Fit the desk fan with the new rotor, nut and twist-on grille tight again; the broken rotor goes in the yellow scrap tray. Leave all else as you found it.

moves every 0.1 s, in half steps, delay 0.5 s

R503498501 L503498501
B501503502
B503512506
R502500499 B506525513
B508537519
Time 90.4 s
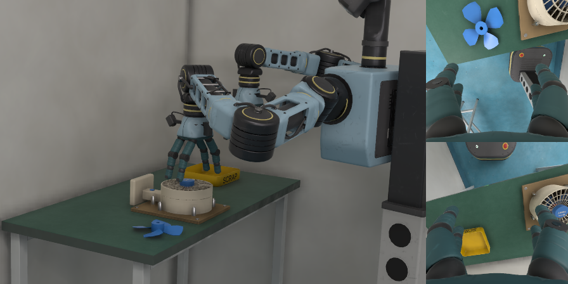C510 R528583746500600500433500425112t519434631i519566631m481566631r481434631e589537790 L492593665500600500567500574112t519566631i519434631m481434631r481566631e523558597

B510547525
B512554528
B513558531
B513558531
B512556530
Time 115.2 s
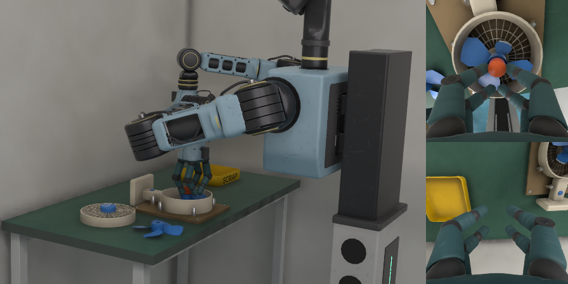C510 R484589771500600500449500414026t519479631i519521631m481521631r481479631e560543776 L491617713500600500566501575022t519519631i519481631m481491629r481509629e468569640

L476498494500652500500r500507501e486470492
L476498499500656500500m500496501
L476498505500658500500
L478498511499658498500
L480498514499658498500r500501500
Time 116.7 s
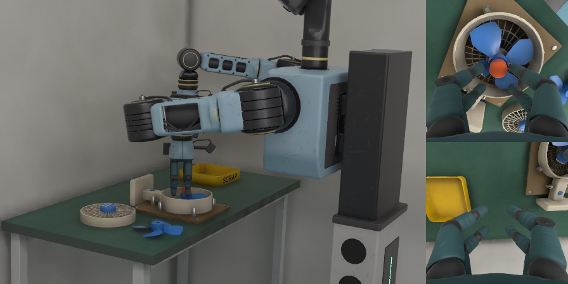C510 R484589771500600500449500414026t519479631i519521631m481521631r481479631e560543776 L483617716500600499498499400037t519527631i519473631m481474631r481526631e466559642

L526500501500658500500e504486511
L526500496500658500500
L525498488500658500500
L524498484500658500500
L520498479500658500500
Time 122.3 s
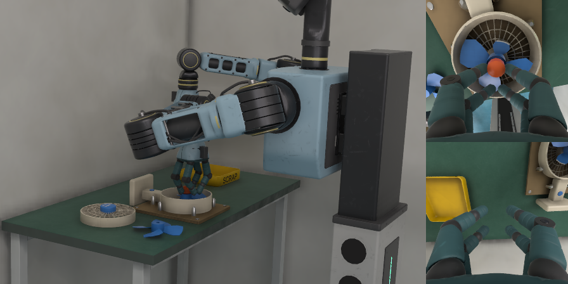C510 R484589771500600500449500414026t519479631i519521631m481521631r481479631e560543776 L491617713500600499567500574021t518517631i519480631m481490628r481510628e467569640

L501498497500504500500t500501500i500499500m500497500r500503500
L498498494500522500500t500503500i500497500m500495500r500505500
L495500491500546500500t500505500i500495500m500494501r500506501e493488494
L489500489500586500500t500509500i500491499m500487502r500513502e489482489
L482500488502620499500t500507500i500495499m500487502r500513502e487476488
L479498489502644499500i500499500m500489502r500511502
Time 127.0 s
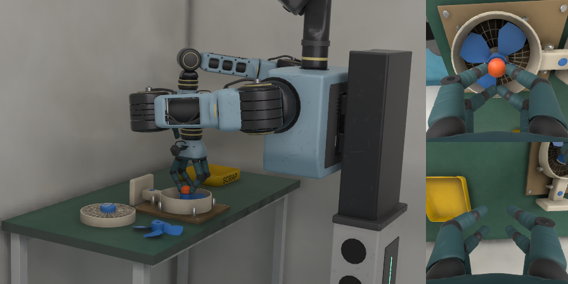C510 R484589771500600500449500414026t519479631i519521631m481521631r481479631e560543776 L489617720500600500407500537019t518517630i519482631m481495626r481506626e467556646

L483498479500338500500i500517494r500495498e491506482
L488498475500338500500t500489496i500516494m500504498r500496498
L494498472499338498500t500490497i500515495m500503499r500497499
L498498473499338498500t500491497i500514495m500502499r500498499
L503498473499338498500
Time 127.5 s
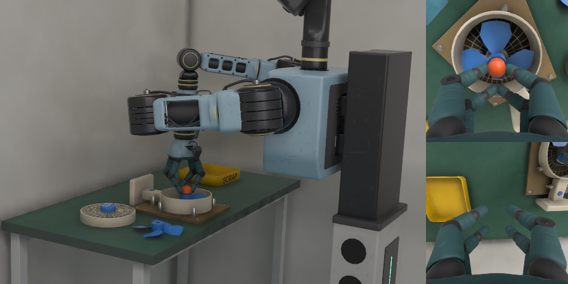C510 R484589771500600500449500414026t519479631i519521631m481521631r481479631e560543776 L484616719500600500422500438019t518517631i519482631m481494627r481506627e466558644

L507498474498340501500t500492497i500513495m500501499r500499499e495514482
L512498476498340501500t500492498m500501500e496512484
L517498478498338501500i500512496r500499500e498510490
L521498483500338500500i500513495r500498499
L524498489500338500500
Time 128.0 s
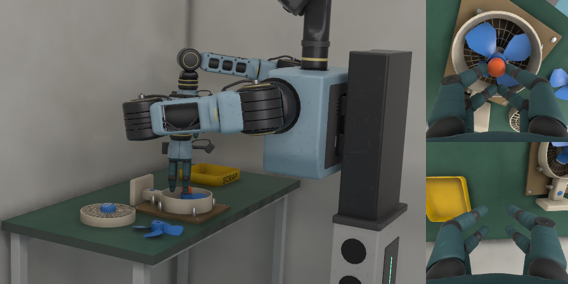C510 R484589771500600500449500414026t519479631i519521631m481521631r481479631e560543776 L482616715500600500518500402020t518517631i519481631m481494627r481507628e465560640

L525498492500338500500t500492498i500511496m500500499r500499500
L525498499500338500500t500493498m500499500r500501501
L525498503500342500500i500509497e511520511
L522498507500358500500t500494498m500498501r500502500
L517498506500382500500i500508497r500502500
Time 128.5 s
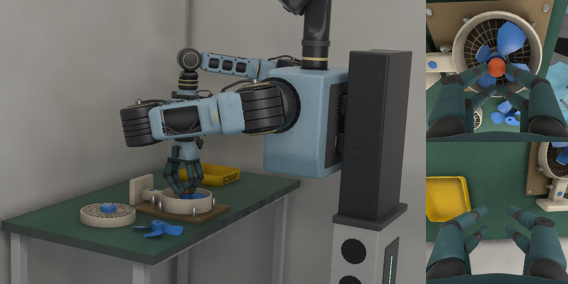C510 R484589771500600500449500414026t519479631i519521631m481521631r481479631e560543776 L485616711500600500591500459020t518517631i519481631m481493628r481507628e464562638

L510498505500422500500t500495498m500498501
L506498500500456500500t501494498i500509497m500499500
Lt501493497i500511496m500502499r500498499
Lt500490497i500514495m500505498r500495498
Lt500489496i500515494m500506497r500493497
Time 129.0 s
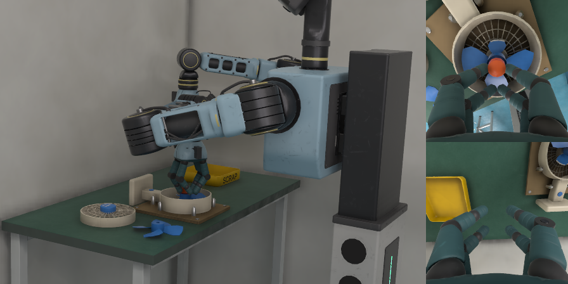C510 R484589771500600500449500414026t519479631i519521631m481521631r481479631e560543776 L490616712500600500578500562020t518518631i519481631m481492628r481509628e466567639

Lt500488496i500517494m500506497r500493497
Lt500491498i500512496m500504499r500496499
Lt500497499i500504499m500501500r500499500
L499498496500506500500t500501500i500499500m500498500r500502500
L498498494500522500500t500503500i500497500m500496500r500504500
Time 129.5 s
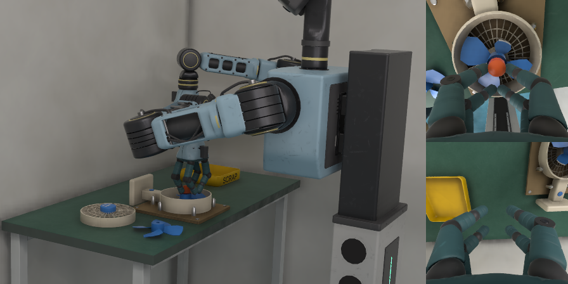C510 R484589771500600500449500414026t519479631i519521631m481521631r481479631e560543776 L491616713501600500565500576020t519518631i519481631m481493627r481507627e467568640

L493500492500546500500t500505500i500495500m500495500r500506500
L487500490501584502500t500509500i500491500m500486503r500514503
L483500489503620501500t500506500i500495500m500485503r500514503e489482489
L477498492502644499500t500503500r500512503e487474490
L475498497502656499500m500492501e489472494
L475498501500658500500m500496501r500504501
L476498505500660500500
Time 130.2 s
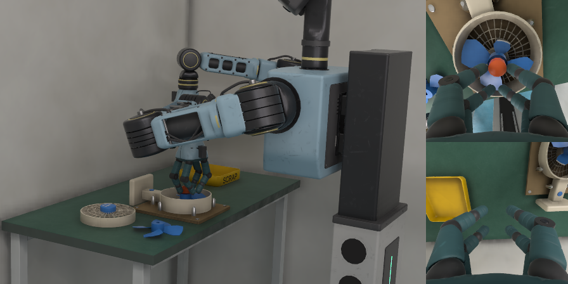C510 R484589771500600500449500414026t519479631i519521631m481521631r481479631e560543776 L490616712501600500574500567029t519522631i519478631m481489628r481511628e467567640

L478500511500660500500
L482500514502662499500m500499500r500501500
L486498520502662499500e503482514
L491498521502662499500e505482519
L494498524501660502500e508478527
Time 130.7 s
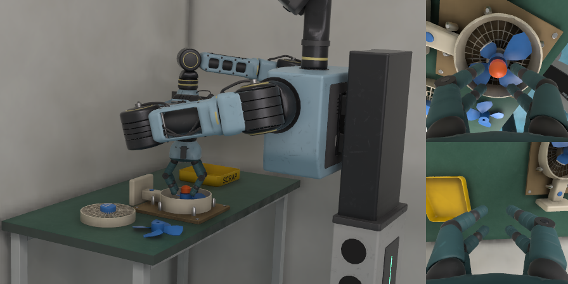C510 R484589771500600500449500414026t519479631i519521631m481521631r481479631e560543776 L485616712500600500595500468037t519527631i519474631m481474631r481525631e464563638

L501498525501660502500
L508498525502660499500
L512500521502662499500
L517498517502662499500
L520498514503662501500e509490518
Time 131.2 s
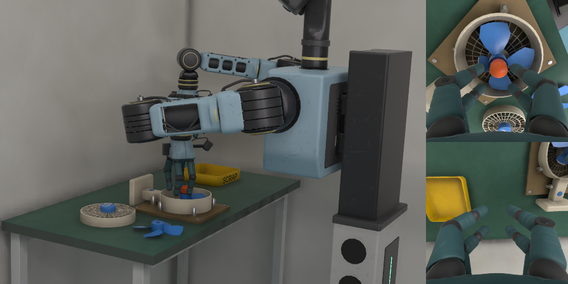C510 R484589771500600500449500414026t519479631i519521631m481521631r481479631e560543776 L482616715501600500517500401037t519527631i519474631m481474631r481526631e465559641

L525498510501660502500e509488518
L526500505501660502500e508490514
L527500498500660500500e504488511
L526498494500658500500
L522498489500640500500
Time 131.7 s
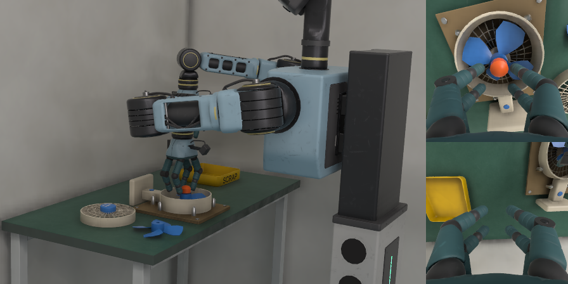C510 R484589771500600500449500414026t519479631i519521631m481521631r481479631e560543776 L484616720501600500422500438037t519527631i519474631m481473631r481526631e467558645

L519498488500616500500
L512500491502576499500
L506500493502542499500
hold
hold
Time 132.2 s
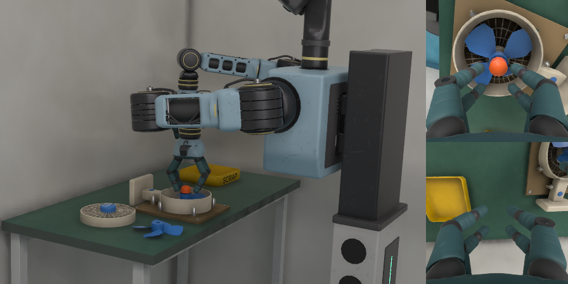C510 R484589771500600500449500414026t519479631i519521631m481521631r481479631e560543776 L489616720500600500407500537037t519527631i519474631m481473631r481526631e468555647

L501498497
hold
Lt500494500i500506500m500506500r500494500
L499498496t500497499i500504499m500503499r500496499
L496498495498498501500t500490497i500514496m500514496r500486496
